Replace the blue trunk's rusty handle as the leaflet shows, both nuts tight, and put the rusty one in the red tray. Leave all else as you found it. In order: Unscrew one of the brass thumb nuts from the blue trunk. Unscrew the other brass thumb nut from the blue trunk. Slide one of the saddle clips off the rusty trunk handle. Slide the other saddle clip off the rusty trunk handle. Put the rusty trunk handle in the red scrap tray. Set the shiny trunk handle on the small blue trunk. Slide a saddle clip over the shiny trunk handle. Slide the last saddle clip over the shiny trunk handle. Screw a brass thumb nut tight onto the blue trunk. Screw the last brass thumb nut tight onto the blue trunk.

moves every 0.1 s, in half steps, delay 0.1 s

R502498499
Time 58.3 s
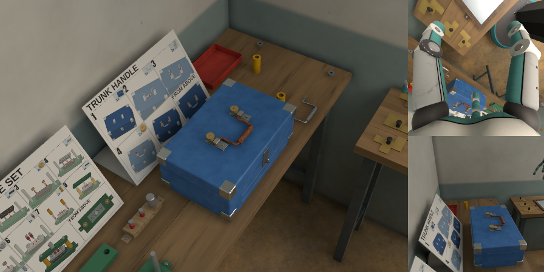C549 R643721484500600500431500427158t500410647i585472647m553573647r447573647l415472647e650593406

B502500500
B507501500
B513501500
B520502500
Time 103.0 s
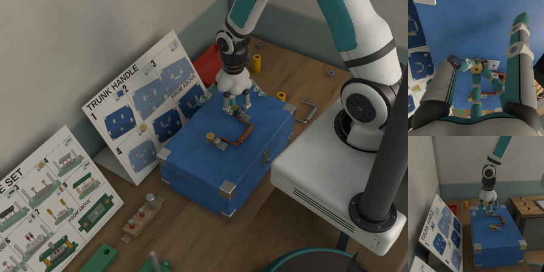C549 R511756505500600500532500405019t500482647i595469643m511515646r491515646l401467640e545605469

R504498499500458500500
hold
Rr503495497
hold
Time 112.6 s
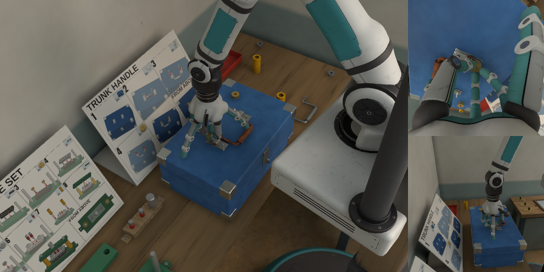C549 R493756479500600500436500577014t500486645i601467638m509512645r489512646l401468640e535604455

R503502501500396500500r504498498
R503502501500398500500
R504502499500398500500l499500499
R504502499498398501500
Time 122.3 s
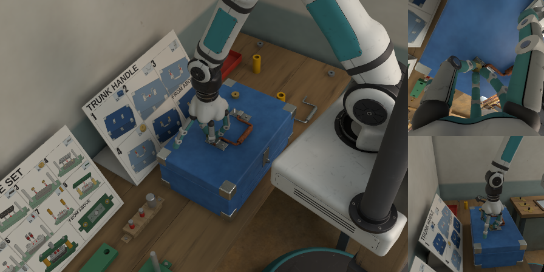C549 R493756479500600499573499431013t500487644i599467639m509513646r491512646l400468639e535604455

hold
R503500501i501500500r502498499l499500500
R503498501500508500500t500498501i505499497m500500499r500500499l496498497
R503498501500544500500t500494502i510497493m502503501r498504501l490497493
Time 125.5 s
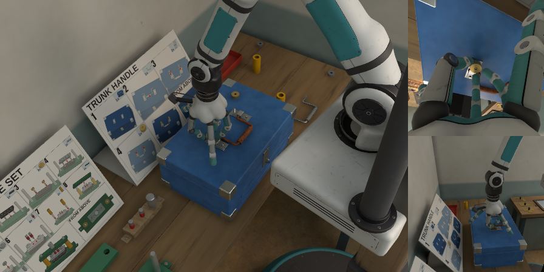C549 R493756479500600499598500519028t500478647i610464632m513518646r487518646l387463629e535604456

R503502501502592499500
R503500501500556500500
R503498501500518500500
hold
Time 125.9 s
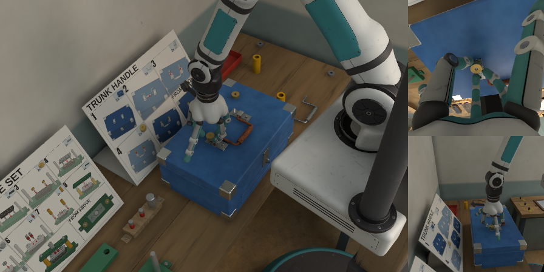C549 R493757479500600499597500475028t500478647i610464632m513518646r487518646l387463629e535604456

hold
Rt500503500i503499497m499499500r501499500
Rt500506500m497496500r503496500
hold
Rt500506500m497496500r503496500
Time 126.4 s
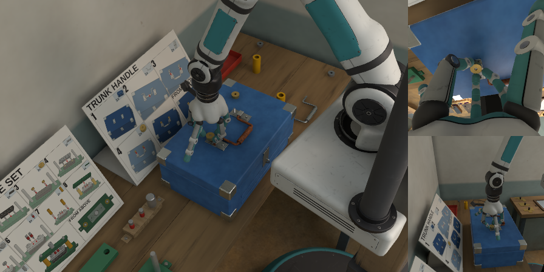C549 R493756479500600500597500475022t500482647i610464632m512516647r489515647l387463629e535604456

Rt500502499m499500500r500499500
Rt500505497i502499498m498497498r502497498l501500501
Rt500508495i499500501m496495496r504495496l503501503
Rt500510495i495501504m495493496r505493496l507502506
R502498499500490500500t500509495i493502506l508503507
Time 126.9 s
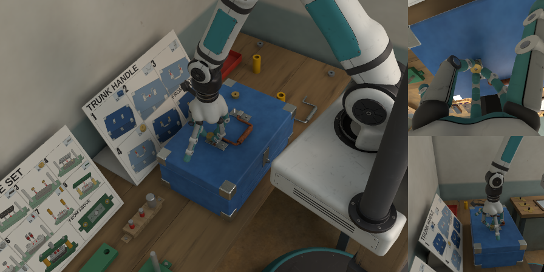C549 R493756479500600500597500475019t500483647i609464633m511515646r490514646l390464632e535604456

R503498498500454500500i493502506l507503506
R504498499500418500500i494502505l506502505
R504500499498400501500t500508496l506502505
R503500501498398501500t500507497m497495497r505496497
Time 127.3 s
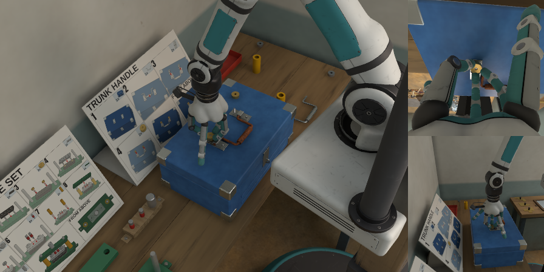C549 R493756479500600499596500527018t500484646i602467639m510515646r489514646l398467638e535604456

R503500501501398502500t500504498i500501500m498496498r504498498l501500500
R503500501501396502500i503499498l497499498
R503500501500396500500
R503500501500398500500i505498496l500500499
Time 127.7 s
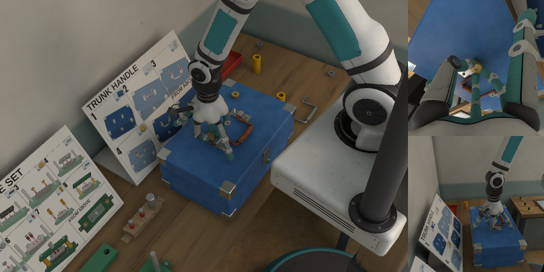C549 R493756479500600500550500587019t500484646i601467639m510515646r489514646l397466638e535604456

R503500501500398500500l498500499
R503500501498398501500
R503500501498398501500
R503500501500398500500
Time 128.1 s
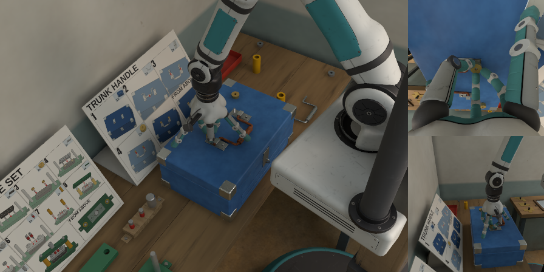C549 R493756479500600499475501597019t500484646i602467638m510515646r489514646l397467638e535604456

R503500501501398502500
R503500501501398502500
R503500501500398500500
R502500499500396500500r505497497
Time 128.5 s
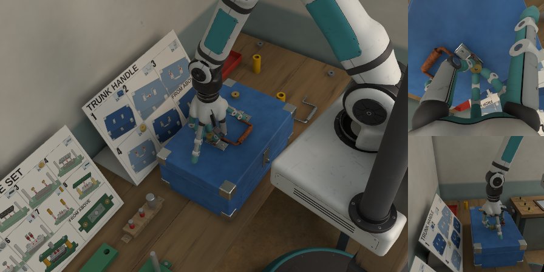C549 R493756479500600500415500552019t500484646i602467638m510515646r489514646l397467638e535604456

R502500499500396500500
R503500501500398500500t500506497i501500499m497495497r505496497l500499499
R502500499500398500500
R502500499498398501500i501500499l500499500
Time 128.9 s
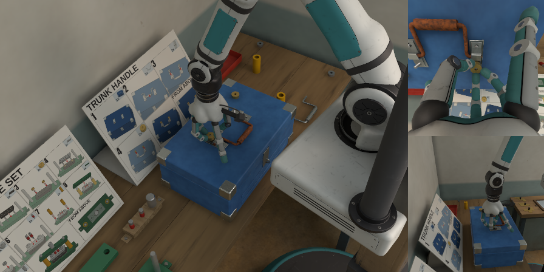C549 R493756479500600500403500477018t500484646i600467640m510514646r489514646l399467639e535604455

R503500501498398501500
R503500501501398502500
R502500499501396502500
R502500499500396500500
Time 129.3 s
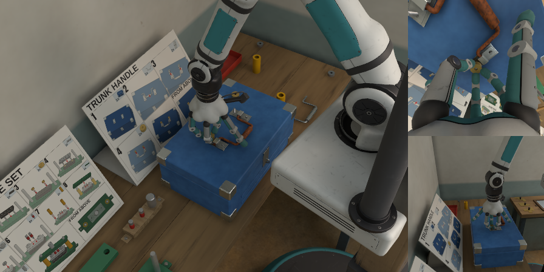C549 R493756479500600500446500416018t500483646i599468641m510514646r489514646l398466638e535604456

R502500499500398500500
R502500499498398501500
R503500501499398503500
R503500501501398502500
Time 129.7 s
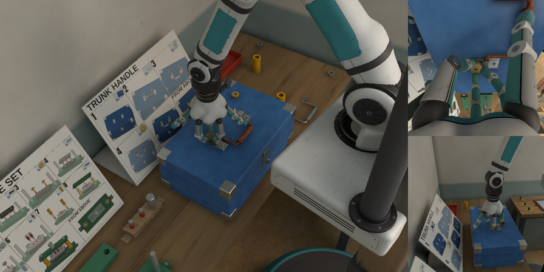C549 R493756479500600499520499402018t500483646i599468641m511514646r490514646l397466638e535604456

R503500498500398500500
R502500499500410500500t500505498m497497499r504498498l500501500
R503500501498448501500i505498496m497498499l499500499
hold
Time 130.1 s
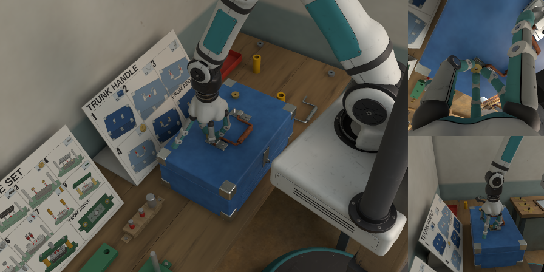C549 R493756479500600499573499431018t500484646i599468641m511514646r490514646l398467638e535604456

hold
R503498498t500504498i504499497l501500500
R503496498500508500500t500502499i502499498m499499499r502499499l501500501
R504496499500544500500t500499500i500500501m500501500r499500500
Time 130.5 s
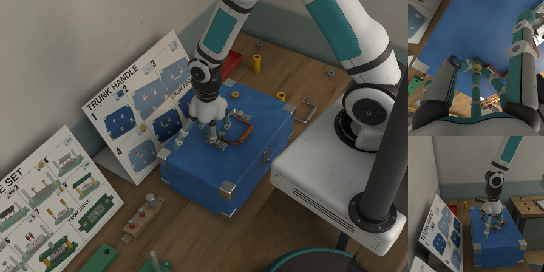C549 R493756479500600499572499431018t500484646i599468640m511514646r491514645l398466638e536604455

R504498499500582500500r498501501
R503500501500600500500t500499500i501500499m501501500
R503500501500602500500t500499500i500500501m501501500r498502500
R503498501500602500500t500498500i498501501m502502500r498503500l500500499
